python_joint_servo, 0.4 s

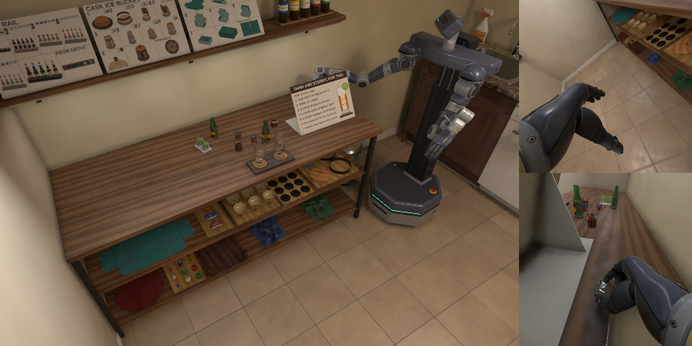R joints 54 58 -20 41 58 -71 -19, 600 -522 28, 18 47 -87, 96 -29 4, 15, tips 15 26 124, 15 68 125, 7 44 67, -10 40 59, -21 40 53. L joints -5 21 45 128 13 -115 -35, 379 311 63, 0 -4 -100, -100 4 -1, 96, tips 15 12 123, 21 -106 124, 4 -106 125, -13 -107 122, -28 -104 102. Torso joints 552. Base. Camera 1994 1125 1328, -38 -64 -67, -84 54 -3
right.servo_j([0.936, 1.019, -0.355, 0.718, 1.018, -1.236, -0.324])
right.gripper.move(0.015)
right.move_thumb(0.015, 0.026, 0.124)
right.move_index(0.015, 0.068, 0.125)
right.move_middle(0.007, 0.044, 0.067)
right.move_ring(-0.010, 0.040, 0.059)
right.move_little(-0.021, 0.040, 0.053)
left.servo_j([-0.088, 0.360, 0.789, 2.229, 0.232, -2.009, -0.603])
left.gripper.move(0.096)
left.move_thumb(0.015, 0.012, 0.123)
left.move_index(0.021, -0.106, 0.124)
left.move_middle(0.004, -0.106, 0.125)
left.move_ring(-0.013, -0.107, 0.122)
left.move_little(-0.028, -0.104, 0.102)
torso.move(0.552)
base.move(0.000, 0.000, 0.000)

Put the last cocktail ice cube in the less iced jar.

right.servo_j([0.943, 1.082, -0.350, 0.833, 0.974, -1.328, -0.157])
right.gripper.move(0.000)
right.move_thumb(0.016, 0.036, 0.122)
right.move_index(0.016, 0.058, 0.123)
right.move_middle(0.007, 0.044, 0.064)
right.move_ring(-0.010, 0.042, 0.056)
right.move_little(-0.021, 0.040, 0.052)
